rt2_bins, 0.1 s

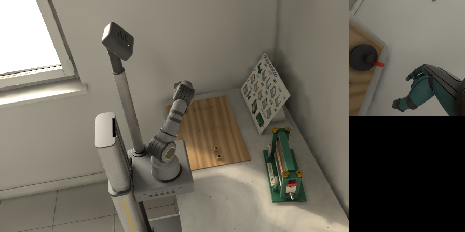R 240 577 919, 55 48 -68, -66 75 0, 36, tips 12 6 105, 12 72 105, 5 36 62. Base. Camera 104 -1138 2283, 2 74 -67, 98 -13 -12

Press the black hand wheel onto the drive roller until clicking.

0 121 129 114 134 124 143 142 128 128 128 128 128 128 128 128 128 128 128 128
